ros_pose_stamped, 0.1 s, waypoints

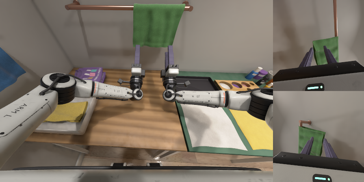R 657 -182 1026, 89 -5 45, 45 -3 -89, 44. L 666 -7 1024, 89 -5 46, -46 2 89, 47. Base. Head 0 50. Camera 147 0 1280, 64 0 -77, 0 -100 0
right_pose: {position: {x: 0.6573, y: -0.1824, z: 1.0259}, orientation: {x: -0.359, y: 0.379, z: -0.620, w: 0.586}}
right_gripper: {position: 0.0441}
left_pose: {position: {x: 0.6657, y: -0.0069, z: 1.0243}, orientation: {x: 0.379, y: 0.357, z: 0.589, w: 0.618}}
left_gripper: {position: 0.0467}
base: {forward: 0.0000, left: 0.0000, turn_left: 0.000}
head: {pan: 0.001, tilt: 0.872}

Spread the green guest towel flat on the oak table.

right_pose: {position: {x: 0.6683, y: -0.1805, z: 1.0269}, orientation: {x: -0.359, y: 0.380, z: -0.620, w: 0.586}}
left_pose: {position: {x: 0.6753, y: -0.0077, z: 1.0264}, orientation: {x: 0.381, y: 0.362, z: 0.586, w: 0.617}}
